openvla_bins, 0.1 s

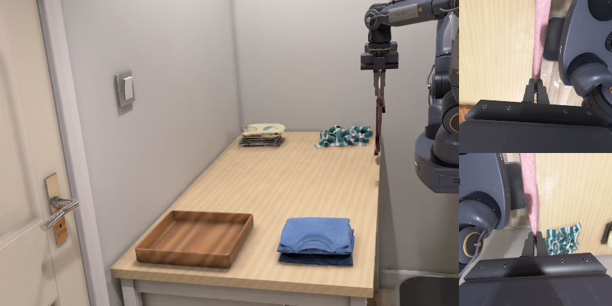R 550 -278 1951, 8 96 28, -96 0 29, 5. L 469 -192 1683, 8 96 28, 96 1 -28, 4. Base. Camera 634, -8 -96 -28

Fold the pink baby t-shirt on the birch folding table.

128 128 128 128 128 128 14 128 128 127 128 128 128 0 128 128 128
